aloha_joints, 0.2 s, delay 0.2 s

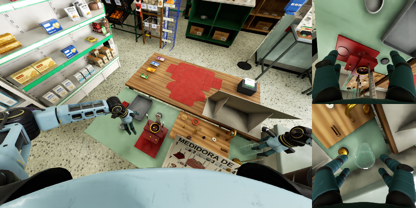R joints 78 99 -126 81 -78 44 -144, 233 -622 153, 0 0 -100, 51 -86 0, 71, tips 19 -44 131, 19 44 131, -19 44 131, -19 -44 131. L joints 61 49 -96 104 -108 56 53, 397 137 160, -2 -25 -97, 100 -6 0, 112, tips 19 66 131, 19 -66 131, -19 -66 131, -19 66 131. Torso joints 874. Base. Camera 123 -3 801, 55 -1 -84, -2 -100 0
[1.057, 0.854, -1.683, 1.807, -1.878, 0.972, 0.928, 1.00, 0.019, 0.066, 0.131, 0.019, -0.066, 0.131, -0.019, -0.066, 0.131, -0.019, 0.066, 0.131, 1.357, 1.729, -2.191, 1.419, -1.355, 0.761, -2.516, 0.64, 0.019, -0.044, 0.131, 0.019, 0.044, 0.131, -0.019, 0.044, 0.131, -0.019, -0.044, 0.131, 0.874, 0.000, 0.000, 0.000]

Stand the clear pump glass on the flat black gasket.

[1.057, 0.853, -1.683, 1.807, -1.878, 0.972, 0.928, 1.00, 0.019, 0.066, 0.131, 0.019, -0.066, 0.131, -0.019, -0.066, 0.131, -0.019, 0.066, 0.131, 1.320, 1.624, -2.274, 1.334, -1.228, 0.663, -2.568, 0.64, 0.019, -0.044, 0.131, 0.019, 0.044, 0.131, -0.019, 0.044, 0.131, -0.019, -0.044, 0.131, 0.874, 0.000, 0.000, 0.000]
